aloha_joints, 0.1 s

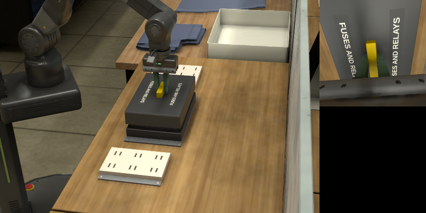R joints 41 40 83 0 57 -99, 407 -387 116, 0 0 -100, -85 53 0, 17. Torso joints 487. Base. Camera -73 -1904 963, 26 83 -50, 95 -32 -4
[0.713, 0.701, 1.445, -0.001, 0.996, -1.729, 0.16, 0.487, 0.000, 0.000, 0.000]

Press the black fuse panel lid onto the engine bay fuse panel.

[0.712, 0.708, 1.446, -0.001, 0.988, -1.728, 0.00, 0.487, 0.000, 0.000, 0.000]
